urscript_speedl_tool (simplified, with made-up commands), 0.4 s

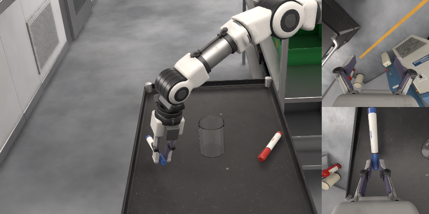R -57 708 933, -20 98 7, 94 17 29, 18. L 474 436 423, 0 100 0, 67 0 -75, 96. Camera 1613, -4 51 86, 100 8 0

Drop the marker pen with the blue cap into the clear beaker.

right: speedl(in_tool([0.026, 0.025, -0.181, -0.05, -0.67, 0.08]), a=5)
right: rq_move(255)
left: speedl(in_tool([0.000, 0.000, 0.000, 0.00, 0.00, 0.00]), a=5)
left: rq_move(0)
